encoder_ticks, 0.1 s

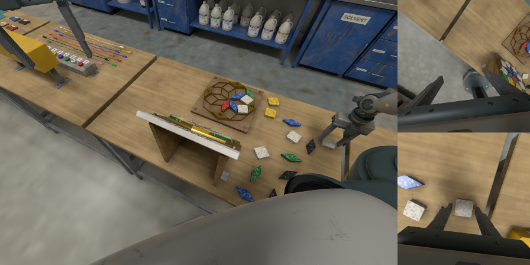R joints 70 95 -116 86 -84 45 32, 291 -750 29, 0 0 -100, -69 -73 0, 70. L joints 113 33 -96 92 -71 96 -121, 621 173 469, 0 0 -100, 0 -100 0, 128. Torso joints 863. Base. Head -20 57. Camera 121 -27 735, 51 -19 -84, -34 -94 0
2845,3124,733,3027,1094,2559,2412,70,3332,2423,960,3092,1244,3143,671,128,863,0,0,2048,1820,2696

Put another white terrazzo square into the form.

2839,3117,727,3020,1099,2548,2410,70,3333,2424,960,3093,1244,3143,671,128,863,0,0,2048,1821,2695
